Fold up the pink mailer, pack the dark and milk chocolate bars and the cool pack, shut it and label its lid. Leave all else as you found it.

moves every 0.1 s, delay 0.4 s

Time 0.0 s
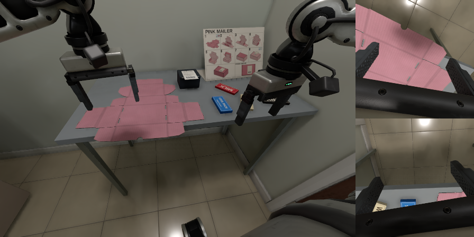C543 R555557314500600500406500466110e617505277 L456548319500600500406500466110e405511271 E481543

hold
R500498500 L500498500
R500493500e500493500 L500493500e500493500
R500487500e500486500 L500487500e500486500
R500481500e500481500 L500481500e500481500
R500476500e500478499 L500476500e501478500
R500475500e499477499 L500475500e501478500
R500478500e500480500 L500478500e500480500
R500480500e500481500 L500480500e500480500
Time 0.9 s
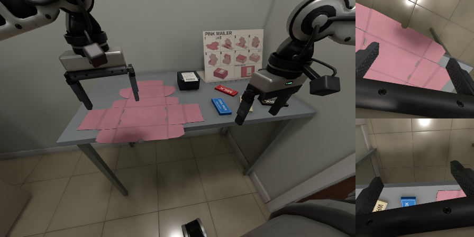C543 R555556314500600500406500466110e617504276 L456548319500600500406500466110e406511271 E481543

R500482500e500481500 L500482500e500481500
R500482500e500481500 L500482500e500481500
R500481500e500481500 L500481500e500481500
R500482500e500481500 L500481500e500481500
R500482500e500481500 L500482500e500481500
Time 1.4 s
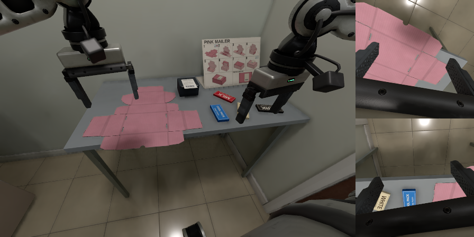C543 R555555314500600500406500466110e616504276 L456546319500600500406500466110e406510271 E481543

R500481500e500481500 L500481500e500481500
R500480500e500481500 L500481500e500481500
R500481500e500481500 L500481500e500481500
R500482500e500482500 L500482500e500482500
R500486500e501484501 L500485500e499484500
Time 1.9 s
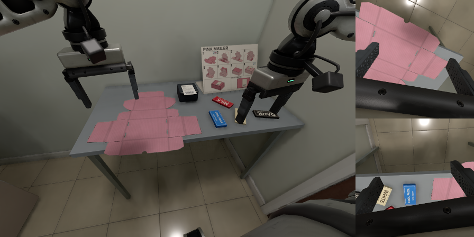C543 R555555314500600500406500466110e616504276 L456546319500600500406500466110e406510271 E481543

R500491500e501488501 L500491500e498488500
hold
hold
hold
hold
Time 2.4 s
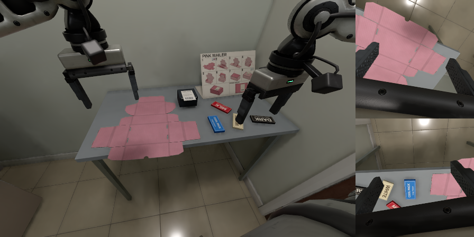C543 R555557314500600500406500466110e617505277 L456548319500600500406500466110e406511271 E481543

hold
B496500504
B485500517
B470499533
R499499497 B458498545
L500499497 B457498547
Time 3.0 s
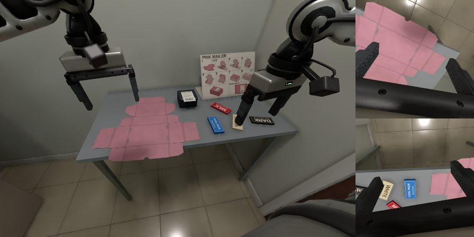C543 R555557314500600500406500466110e617505276 L456548319500600500406500466110e405511270 E481543

L500500499 B466499538
B482500520
R500501503 B501500510
R501501502 L501501503 B521500516
R500501503 L499501503 B537501531
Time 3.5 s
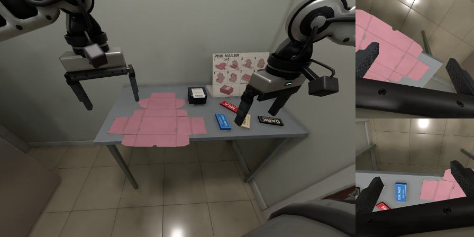C543 R555557314500600500406500466110e616504277 L456548319500600500406500466110e405511269 E481543

B547502543
B552502549
R499499500 B552502549
B546502543
B533501532
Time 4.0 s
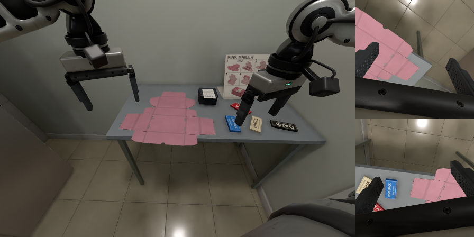C543 R555557314500600500406500466110e614505281 L456548319500600500406500466110e403511271 E481543

B517501517
R502499496 L503498497 B508500500
B515500484
B531499470
R500502504 B546499459
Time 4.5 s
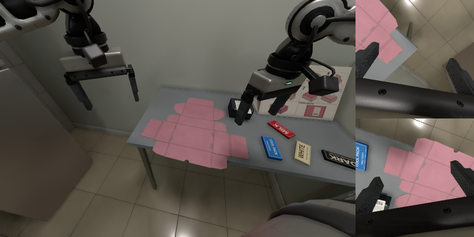C543 R555557314500600499406500466110e617504276 L456548319500600500406500466110e406511270 E481543

L499502504 B553498453
B553498453
B546498459
B534499470
B517499484
